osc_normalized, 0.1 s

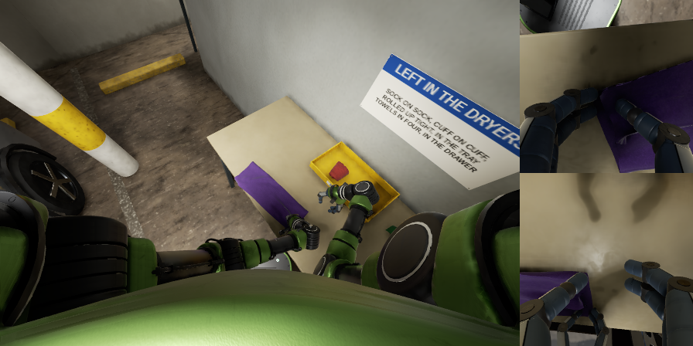R 373 -327 917, -11 11 -99, -64 -77 -2, 42, tips 0 -31 146, 12 29 147, -12 28 146. L 280 -159 838, 5 2 -100, 91 42 5, 20, tips 0 19 146, 12 -18 147, -12 -18 146. Base. Head 0 63. Camera 95 -2 1814, 45 0 -89, 0 -100 0

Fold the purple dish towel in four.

[0.000, 0.000, 0.000, 0.000, 0.000, 0.000, 0.33, 0.000, 0.000, 0.000, 0.000, 0.000, 0.000, 0.000, 0.000, 0.000, 0.003, 0.003, 0.000, 0.000, -0.009, 0.000, 0.83, 0.000, -0.009, 0.000, 0.000, 0.008, 0.000, 0.000, 0.009, 0.000, 0.000, 0.000, 0.000, 0.000, 0.000]
